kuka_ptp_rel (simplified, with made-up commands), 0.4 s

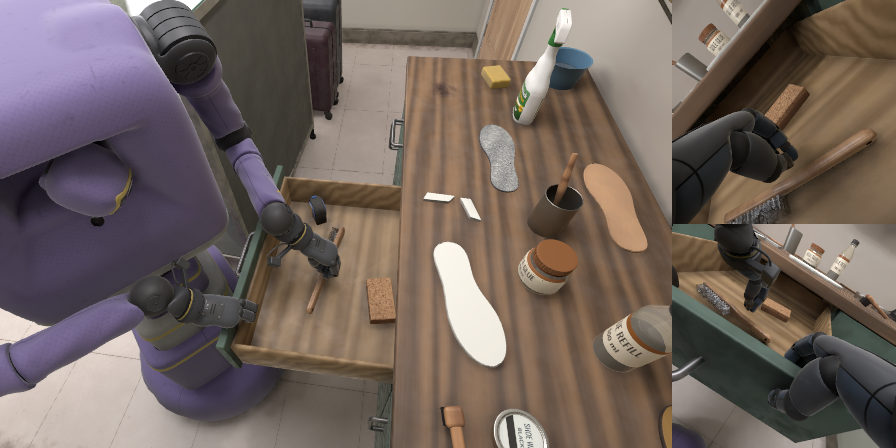R joints 50 10 -97 97 -162 52 -118, 314 113 95, -14 15 -98, 70 71 1, 22, tips 17 24 105, 26 62 107, 7 62 108. L joints -19 13 -5 116 -22 -70 56, 327 338 55, -1 3 -100, -75 -66 -1, 0, tips 17 -40 104, 26 -43 105, 7 -43 105. Torso joints 366. Camera 710 111 834, -50 34 -80, 60 80 -3

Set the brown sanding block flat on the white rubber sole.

R: GRIP(6.8)
L: PTP_REL {A1 3.83, A2 0.18, A3 4.22, A4 -1.57, A5 5.10, A6 1.09, A7 0.95}
L: GRIP(82.6)
L: SET_thumb({thumb_x -2.9, thumb_y 69.1, thumb_z 8.8})
L: SET_index({index_x 0.0, index_y -57.8, index_z 8.9})
L: SET_middle({middle_x 0.0, middle_y -47.8, middle_z 3.9})
